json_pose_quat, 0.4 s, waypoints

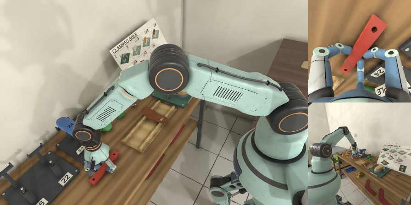R 579 120 6, 0 0 -100, 95 -31 0, 25, tips 0 -28 133, 11 12 131, -14 12 130. Base. Camera 221 534 801, 20 -70 -68, -98 -21 -7
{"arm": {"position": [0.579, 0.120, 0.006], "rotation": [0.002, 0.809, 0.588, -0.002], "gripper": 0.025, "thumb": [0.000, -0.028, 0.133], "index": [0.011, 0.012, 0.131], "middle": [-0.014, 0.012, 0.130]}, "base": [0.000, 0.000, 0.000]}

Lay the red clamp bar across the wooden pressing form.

{"arm": {"position": [0.571, 0.108, 0.096], "rotation": [-0.003, 0.811, 0.585, -0.001], "gripper": 0.011, "thumb": [0.000, -0.015, 0.126], "index": [0.007, -0.001, 0.125], "middle": [-0.013, 0.004, 0.127]}, "base": [-0.001, 0.000, 0.000]}
